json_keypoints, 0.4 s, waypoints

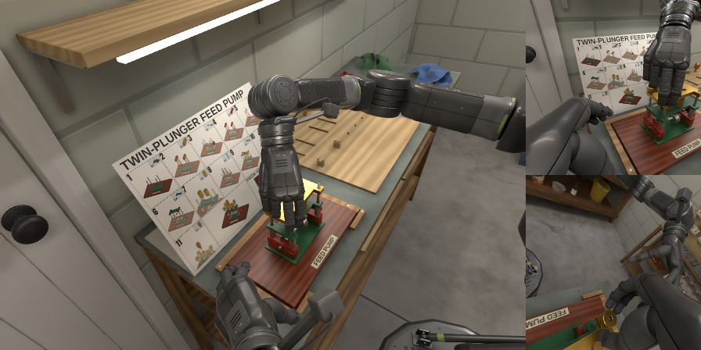R 517 -19 165, 0 0 -100, -35 94 0, 28, tips 15 25 125, 24 68 125, 6 68 125, -10 40 66, -22 39 60. L 520 139 152, -13 -60 -79, -89 43 -18, 96, tips 15 12 123, 21 -106 124, 4 -106 125, -13 -107 122, -28 -104 102. Base. Camera 426 362 610, 26 -71 -65, -96 -28 -8
{"right": {"points": [516.7, -19.2, 284.7, 525.1, -41.4, 164.6, 508.3, 3.8, 164.8], "thumb": [14.6, 25.1, 124.5], "index": [23.6, 68.1, 125.4], "middle": [6.3, 68.5, 125.3], "ring": [-9.9, 40.1, 65.8], "little": [-21.6, 38.8, 59.8]}, "left": {"points": [535.2, 210.8, 246.4, 468.2, 163.4, 141.4, 571.0, 113.8, 162.3], "thumb": [15.1, 12.0, 123.1], "index": [21.1, -105.7, 124.2], "middle": [4.0, -106.2, 125.3], "ring": [-12.5, -106.9, 121.5], "little": [-28.1, -104.4, 102.2]}, "base": [0.0, 0.0, 0.000]}

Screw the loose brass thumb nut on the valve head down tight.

{"right": {"points": [516.2, -17.7, 284.3, 526.1, -39.4, 164.3, 505.9, 4.0, 164.3], "thumb": [14.8, 25.3, 124.5], "index": [23.6, 67.2, 125.2], "middle": [6.2, 67.5, 125.2], "ring": [-9.9, 40.3, 65.3], "little": [-21.4, 38.8, 59.9]}, "left": {"points": [533.6, 210.5, 247.2, 467.6, 163.4, 141.5, 570.4, 114.2, 162.7]}, "base": [-0.1, -0.2, 0.000]}
